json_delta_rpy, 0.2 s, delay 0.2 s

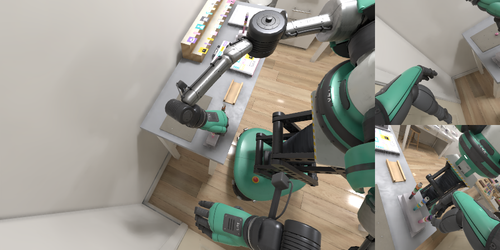R 415 83 962, -1 1 -100, -92 -39 0, 6, tips 15 35 125, 24 55 126, 6 57 125, -10 40 66, -21 39 60. L 355 348 1017, 0 0 -100, -100 0 0, 96, tips 15 12 123, 21 -106 124, 4 -106 125, -13 -107 122, -28 -104 102. Base. Camera 405 320 1537, 17 -36 -92, -97 -22 -10

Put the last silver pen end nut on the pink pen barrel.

{"right": {"position": {"x": -0.2, "y": -0.8, "z": -0.1}, "rotation": {"roll": -0.2, "pitch": -0.2, "yaw": -17.6}, "grip": 0.00, "thumb": {"thumb_x": 0.9, "thumb_y": 7.8, "thumb_z": -3.0}, "index": {"index_x": 0.1, "index_y": -1.9, "index_z": -1.1}, "middle": {"middle_x": 0.0, "middle_y": -1.7, "middle_z": -0.8}, "ring": {"ring_x": 0.1, "ring_y": -0.5, "ring_z": -2.1}, "little": {"little_x": -0.4, "little_y": -0.1, "little_z": -3.2}}}
